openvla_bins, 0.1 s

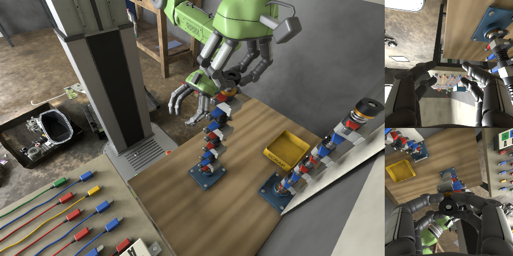R 73 -88 342, -6 66 75, -91 27 -31, 12, tips 18 -15 129, 18 12 130, -18 14 130, -18 -13 130. L -28 -37 557, -49 85 21, 74 53 -41, 50, tips 19 33 147, 18 -33 147, -18 -33 147, -18 33 147. Base. Camera 1285, 5 -66 -75

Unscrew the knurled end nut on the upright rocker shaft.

129 128 128 127 144 147 22 128 126 129 128 131 129 128 131 129 128 125 129 128 128 128 128 128 128 100 128 128 128 128 128 128 128 128 128 128 128 128 128 128 128
